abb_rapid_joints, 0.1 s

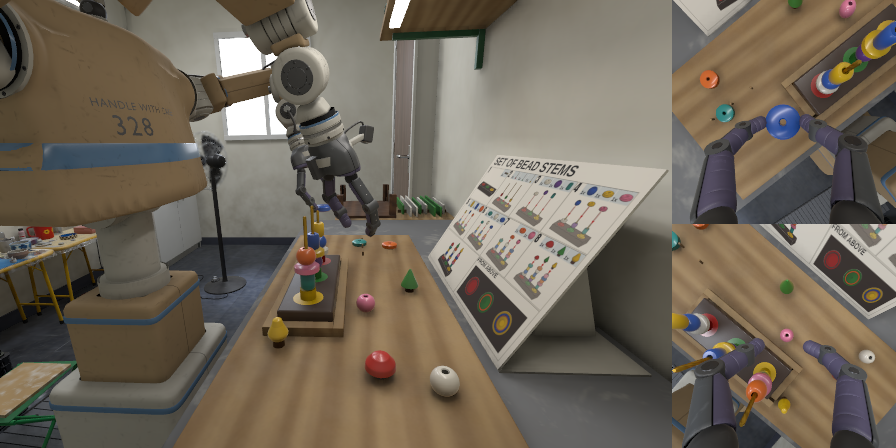R joints 111 16 -112 99 -54 0 -134, 467 -79 171, 30 24 -92, 62 -79 -1, 45, tips 0 -31 146, 0 31 146. L joints 113 38 -114 130 -58 -12 -127, 380 180 154, 32 -23 -92, -59 -80 0, 37, tips 0 26 146, 0 -27 147. Torso joints 507. Base. Camera 465 -577 300, -6 97 -25, 100 6 -2
T_ROB_R: MoveAbsJ [111.2,15.6,-112.4,98.6,-54.0,0.4,-133.5], vmax, fine, tool0;
T_ROB_R: g_MoveTo 45.0;
T_ROB_R: Set_thumb [0.0,-31.0,145.6];
T_ROB_R: Set_index [0.0,30.5,146.2];
T_ROB_L: MoveAbsJ [112.7,37.6,-114.1,130.0,-57.5,-12.4,-127.5], vmax, fine, tool0;
T_ROB_L: g_MoveTo 36.7;
T_ROB_L: Set_thumb [0.0,25.8,146.1];
T_ROB_L: Set_index [0.0,-27.5,146.5];
Set_torso [507.1];
Set_base [0.0,0.0,0.0];

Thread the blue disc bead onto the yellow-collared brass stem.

T_ROB_R: MoveAbsJ [108.8,21.2,-115.7,95.6,-52.5,-1.1,-136.9], vmax, fine, tool0;
T_ROB_R: Set_thumb [0.0,-31.2,145.6];
T_ROB_R: Set_index [0.0,30.7,146.2];
T_ROB_L: MoveAbsJ [114.5,28.0,-109.2,125.2,-57.5,-5.9,-128.6], vmax, fine, tool0;
T_ROB_L: g_MoveTo 21.8;
T_ROB_L: Set_thumb [0.0,18.8,144.1];
T_ROB_L: Set_index [0.0,-16.5,143.5];
Set_base [0.1,0.0,0.0];
